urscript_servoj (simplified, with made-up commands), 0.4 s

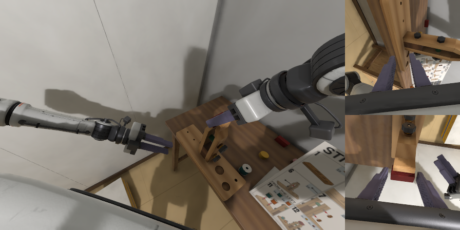R joints 112 45 -97 125 90 -64 -142, 431 -62 273, 34 35 -87, -72 70 0, 68. L joints 93 65 -137 118 13 20 151, 371 103 102, 19 -88 -44, 35 -36 87, 33. Torso joints 393. Base. Head 15 47. Camera 147 21 562, 66 18 -73, 26 -97 0
right: servoj([1.9596, 0.7771, -1.7009, 2.1856, 1.5712, -1.1088, -2.4787])
right: rq_move(120)
left: servoj([1.6288, 1.1428, -2.3964, 2.0539, 0.2183, 0.3464, 2.6269])
left: rq_move(189)
set_torso([0.393])
set_base([0.000, 0.000, 0.0000])
set_head([0.2635, 0.8198])

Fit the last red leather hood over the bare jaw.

right: servoj([2.0134, 0.8328, -1.6543, 2.2044, 1.6572, -1.1688, -2.4140])
left: servoj([1.6287, 1.1428, -2.3962, 2.0547, 0.2183, 0.3455, 2.6267])
set_base([0.000, 0.000, 0.0003])
set_head([0.2618, 0.8197])
